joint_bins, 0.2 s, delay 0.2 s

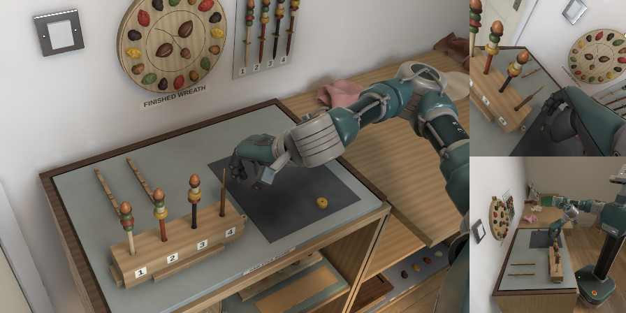R joints 92 57 -82 132 52 -95 83, 488 -164 138, 11 -7 -99, 97 -23 12, 20, tips 15 29 124, 24 64 125, 6 64 126, -10 40 66, -21 39 59. Torso joints 577. Base. Camera 224 427 785, 33 -66 -67, -87 -49 5

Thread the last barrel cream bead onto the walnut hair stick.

124 127 126 128 123 128 131 52 128 128 128 128 128 128 128 128 128 128 128 128 128 128 128 128 128 128 128
